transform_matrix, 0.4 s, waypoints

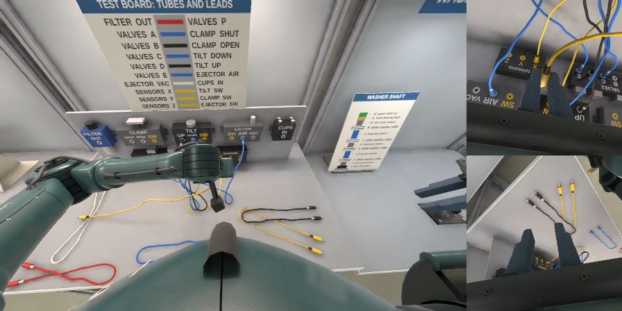R 261 -437 281, 19 34 -92, -88 47 -1, 28. L 419 39 214, 57 -1 -82, 0 100 -1, 11. Base. Head -3 45. Camera 111 -4 590, 71 -4 -71, -5 -100 0
right matrix: -0.434 -0.880 0.192 0.261 -0.811 0.474 0.341 -0.437 -0.391 -0.008 -0.920 0.281; gripper: 0.028
left matrix: -0.820 0.004 0.572 0.419 -0.003 1.000 -0.011 0.039 -0.572 -0.011 -0.820 0.214; gripper: 0.011
base: 0.000 0.000 0.000
head: -0.051 0.785

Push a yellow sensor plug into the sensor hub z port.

right matrix: -0.434 -0.880 0.192 0.261 -0.811 0.475 0.341 -0.437 -0.391 -0.008 -0.920 0.281
left matrix: -0.820 0.004 0.573 0.419 -0.004 1.000 -0.011 0.039 -0.573 -0.012 -0.820 0.214; gripper: 0.000
base: -0.001 -0.056 -0.001
head: -0.053 0.784
